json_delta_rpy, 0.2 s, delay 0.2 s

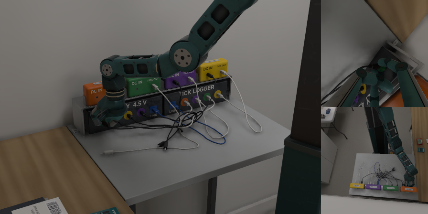R 586 80 866, 56 -17 -81, 78 -24 58, 29, tips 0 29 107, 16 9 152, -18 10 151. Base. Camera -411 1004 1563, 57 -70 -43, -77 -63 0

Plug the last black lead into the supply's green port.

{"arm": {"position": {"x": -4.9, "y": 0.2, "z": -1.0}, "rotation": {"roll": -0.3, "pitch": 0.4, "yaw": 0.0}, "grip": 0.18}}
